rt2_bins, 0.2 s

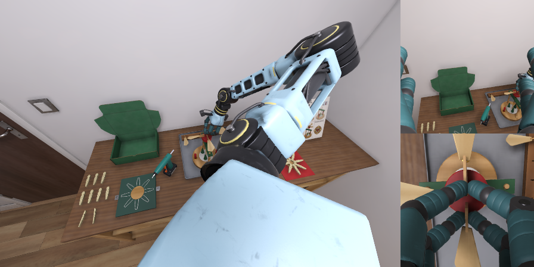R 264 -508 270, 26 20 -95, 62 -78 1, 0, tips 19 -6 130, 19 7 131, -19 7 131, -19 -9 131. L 349 135 830, 47 -88 -7, -88 -47 -1, 112, tips 19 66 131, 19 -66 131, -19 -66 131, -19 66 131. Base. Head -63 49. Camera 88 -70 799, 30 -58 -76, -89 -46 0

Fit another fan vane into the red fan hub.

0 127 128 124 128 128 128 255 128 128 128 128 128 128 128 128 128 128 128 128 128 128 128 128 128 128 0 128 128 128 128 128 128 128 128 128 128 128 128 128 128 128 128 128
